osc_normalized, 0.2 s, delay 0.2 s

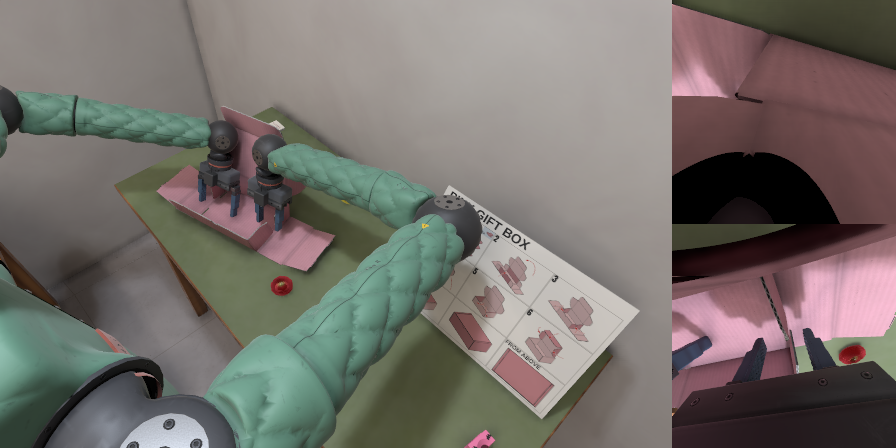R 667 150 57, -25 0 -97, -3 -100 1, 52. L 671 344 18, -38 1 -93, -2 -100 0, 110. Base. Camera 90 -420 959, 55 34 -76, 51 -86 -2

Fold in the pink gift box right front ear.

[-0.010, 0.000, -0.041, 0.008, 0.056, 0.000, 0.05, 0.000, 0.000, 0.000, 0.000, 0.000, 0.000, -0.99, 0.000, 0.000, 0.000]
